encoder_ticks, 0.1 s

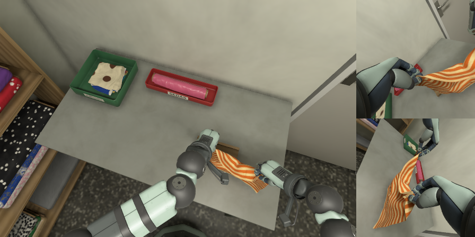R joints 158 27 38 96 19 -42 -50, 499 -94 272, 2 4 -100, 60 80 5, 0, tips 14 37 102, 17 49 105, 3 48 104, -11 45 102. L joints 163 14 40 97 37 -24 -4, 536 80 295, 12 -14 -98, -99 4 -13, 0, tips 12 -38 103, 19 -45 105, 4 -45 104, -11 -41 102. Torso joints 592. Base. Camera 311 111 957, 38 15 -91, 34 -94 -1
3850,2355,2486,3141,2269,1565,1481,0,14,37,102,17,49,105,3,48,104,-11,45,102,3904,2209,2507,3151,2471,1772,2000,0,12,-38,103,19,-45,105,4,-45,104,-11,-41,102,592,0,0,2048

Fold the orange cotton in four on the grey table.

3829,2341,2487,3052,2236,1465,1424,0,15,46,98,17,42,102,3,46,103,-11,45,102,3926,2185,2500,3125,2492,1737,1989,0,14,-49,97,17,-37,102,4,-43,103,-11,-41,102,592,0,0,2048
